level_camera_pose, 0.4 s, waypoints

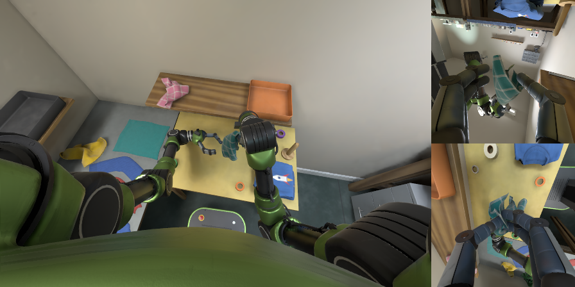R 108 565 329, 0 97 24, 1 24 -97, 0, tips 0 -7 142, 12 5 144, -12 6 144. L 5 760 373, 83 -9 -54, 55 0 84, 46, tips 0 32 146, 12 -31 147, -12 -31 147. Base. Camera 957, 0 89 46, 100 0 0
R527641332500597524501524403000t500500500i500500500m500500500 L501690343583491446555500584046t500500500i500500500m500500500 B500500500

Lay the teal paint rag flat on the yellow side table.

Rt500515491i500489494m500487494 L512688333577490437563500578046t500499500
